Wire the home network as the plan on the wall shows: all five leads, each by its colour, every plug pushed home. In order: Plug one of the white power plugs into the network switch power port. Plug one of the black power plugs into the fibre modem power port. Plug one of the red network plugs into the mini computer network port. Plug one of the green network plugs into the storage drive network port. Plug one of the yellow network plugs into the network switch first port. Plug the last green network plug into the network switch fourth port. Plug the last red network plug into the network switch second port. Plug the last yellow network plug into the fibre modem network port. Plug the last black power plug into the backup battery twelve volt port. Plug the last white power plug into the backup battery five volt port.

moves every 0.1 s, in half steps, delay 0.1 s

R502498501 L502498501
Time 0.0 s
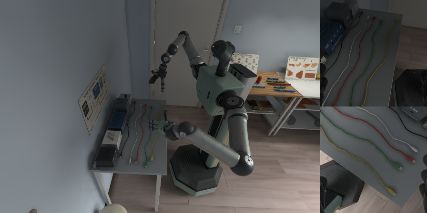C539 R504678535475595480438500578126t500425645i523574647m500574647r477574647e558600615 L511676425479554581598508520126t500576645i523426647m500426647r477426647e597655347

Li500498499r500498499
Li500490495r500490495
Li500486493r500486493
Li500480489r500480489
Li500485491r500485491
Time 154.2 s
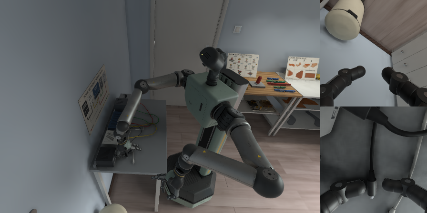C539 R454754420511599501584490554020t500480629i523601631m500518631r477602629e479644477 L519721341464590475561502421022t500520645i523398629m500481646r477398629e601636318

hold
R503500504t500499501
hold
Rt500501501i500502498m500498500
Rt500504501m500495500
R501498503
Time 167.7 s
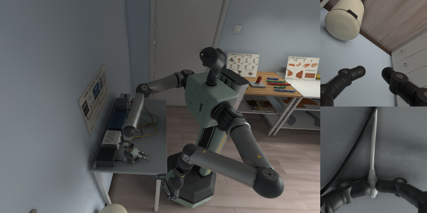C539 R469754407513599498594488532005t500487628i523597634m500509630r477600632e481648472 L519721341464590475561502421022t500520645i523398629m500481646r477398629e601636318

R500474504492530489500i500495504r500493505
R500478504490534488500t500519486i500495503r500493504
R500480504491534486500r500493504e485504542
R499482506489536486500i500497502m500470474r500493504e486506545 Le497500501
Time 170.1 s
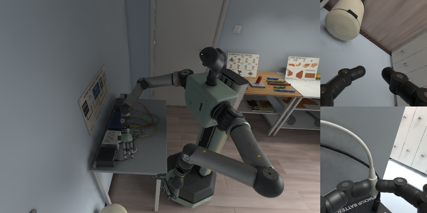C539 R457741412508574434528435430004t500488628i523579644m500510630r477578645e476669530 L519721342464590475561502421022t500520645i523398629m500481646r477398629e601635318

R483508507490532488500
R477514506491526491500
R472516506494518495500
R475516505
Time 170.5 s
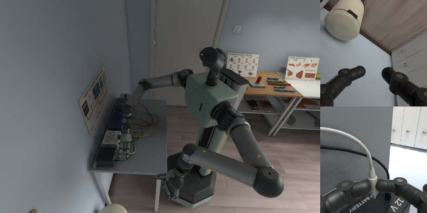C539 R453743413498570429505429430004t500488628i523579644m500510630r477578645e479675534 L519721342464590474561502421022t500520645i523398629m500481646r477398629e601635318

R479512502
R487506503
hold
hold
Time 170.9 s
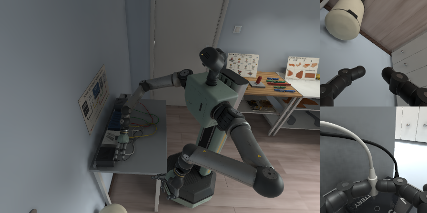C539 R448746413497569428502428431004t500488628i523579644m500510630r477578645e479676533 L519721341464590474561502421022t500520645i523398629m500481646r477398629e601635318

R495494502500502500500
R488494501500504500500
R485494499500504500500
R484494501500504500500
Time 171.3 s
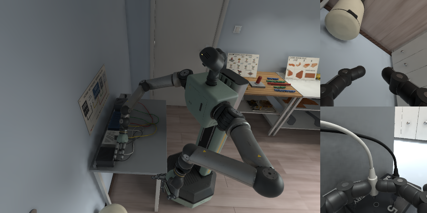C539 R446746413496569428501428431004t500488628i523579644m500510630r477578645e479676533 L519721342464590474561502421022t500520645i523398629m500481646r477398629e601635318

R484494501
R486496502
hold
hold
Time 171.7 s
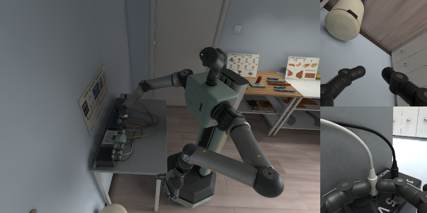C539 R443745413495569428500428431004t500488628i523579644m500510630r477578645e479676531 L519721341464590474561502421022t500520645i523398629m500481646r477398629e601635318

hold
R491496504
R485496503
R480496503
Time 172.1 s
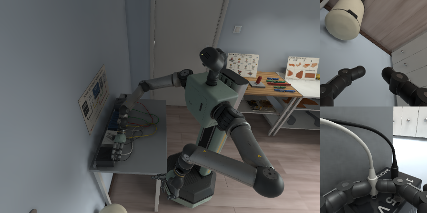C539 R442745413495569428500428431004t500488628i523579644m500509630r477578645e479676531 L519721341464590474561502421022t500520645i523398629m500481646r477398629e601635318

R477496506
R472496506
R468496506
hold
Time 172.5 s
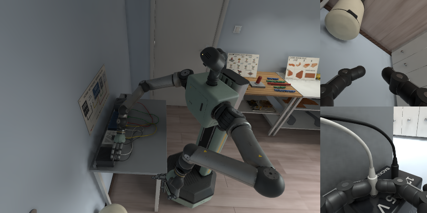C539 R441745413495570429500428430004t500488628i523579644m500509630r477578645e478676530 L520720341464590474561502421022t500520645i523398629m500481646r477398629e601635318

hold
hold
hold
R484498505
R491498504t500515490m500476482
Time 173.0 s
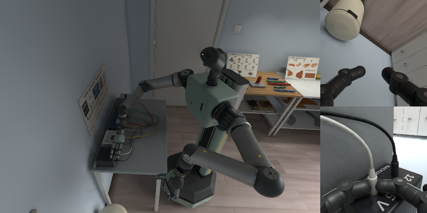C539 R440745413494570429500429430004t500488628i523579644m500509630r477578645e478675529 L519721341464590474561502421022t500520645i523398629m500481646r477398629e601635318

R496498503t500505497m500490495
R499498502t500499500m500499500
R501498503m500501500
hold
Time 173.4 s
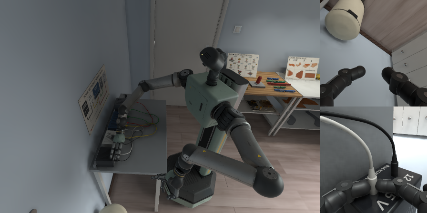C539 R440745413494570429500429430005t500487628i523579644m500510631r477578645e478675530 L519721342464590475561502421022t500520645i523398629m500481646r477398629e601635318

R499500502t500499500m500501500
R503498504t500497500m500502500
R521494504500500500500t500493500i500508496m500507499r500508496
R539486507502500501500t500491501i500513493m500509500r500514492e502490519
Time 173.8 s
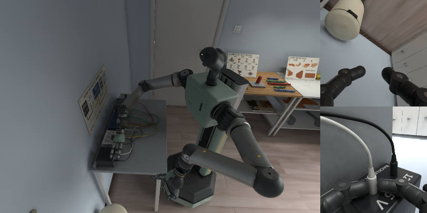C539 R441745413494570429500428430010t500484629i523579644m500512631r477578645e478675531 L519721341464590474561502421022t500520645i523398629m500481646r477398629e601635318

R552462513507500504500t500495500i500514492m500506500r500514492
R554438517512500506500t500498500i500513491r500513491
R559434517521498511500i500511492r500512491
R562436514529498513500i500508494
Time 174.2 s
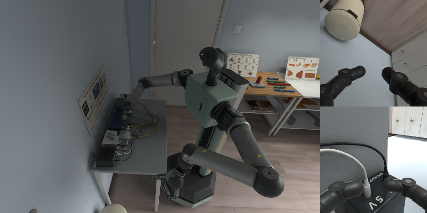C539 R452736416491574434502434425023t500478629i523595635m500519631r477595635e478671536 L519721342464590474561502421022t500520645i523398629m500481646r477398629e601635318

R563442510533498515500t500497500i500505496m500504500
R561446509534498517500t500493500i500503498m500508500r500502498
R556450509534500517500t500490502m500510500
R557452507534500517500t500489502m500511501r500501499e475422413
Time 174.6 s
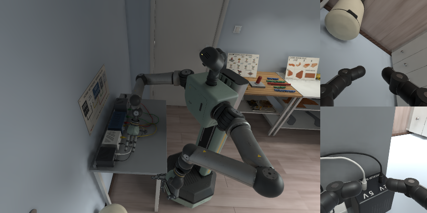C539 R464724420481586452511453412031t500475629i523602630m500524631r477601630e474661530 L519721341464590474561502421022t500520645i523398629m500481646r477398629e601635318

R560450506534498517500e480394400 Le496500500
R559448508535498516500m500504501e493378391
R560450511535500516500e508380387
R560452511532500516500e525378391
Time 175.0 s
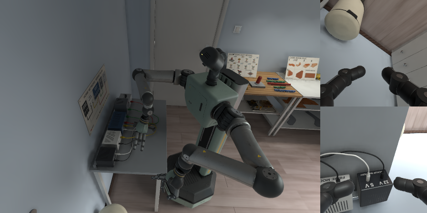C539 R476714422469591473517477404049t500466630i523602629m500533632r477602629e471641511 L519721341465590474561502421022t500520645i523398629m500481646r477398629e601636318

R552456509527500514500e535388406
R545462509522500509500e541406424
R534472508517500506500e535434446
R523480507512500504500e527456465
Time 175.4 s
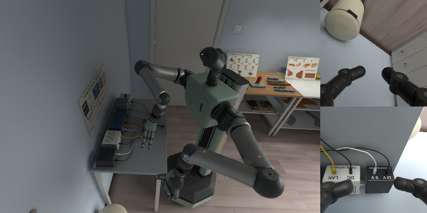C539 R486706425460591489518496402050t500465630i523602629m500533632r477602629e478617492 L519721341464590475561502421022t500520645i523398629m500481646r477398629e601636318

R513488505e514478482
hold
R501500503500500500500
hold
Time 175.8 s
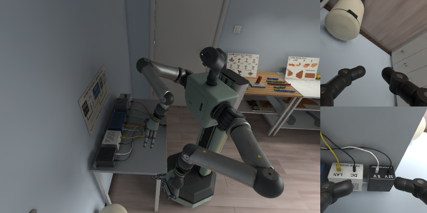C539 R488704426459591492518500402050t500465630i523602629m500533632r477602629e482611487 L519721341464590475561502421022t500520645i523398629m500481646r477398629e601635318

hold
hold
hold
hold
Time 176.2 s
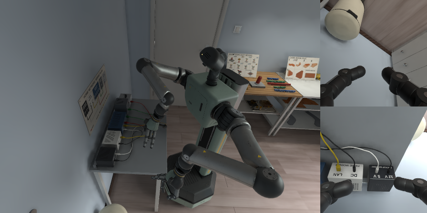C539 R488704425458591493518500402050t500465630i523602629m500533632r477602629e482611487 L519721341464590475561502421022t500520645i523398629m500481646r477398629e601635318

hold
hold
hold
hold
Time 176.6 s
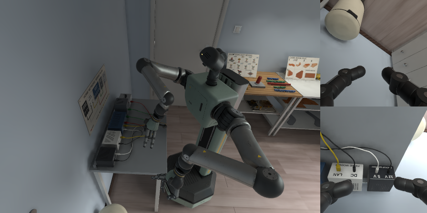C539 R488704425459591493518500402050t500465630i523602629m500533632r477602629e482611487 L519721341464590475561502421022t500520645i523398629m500481646r477398629e601635318

done
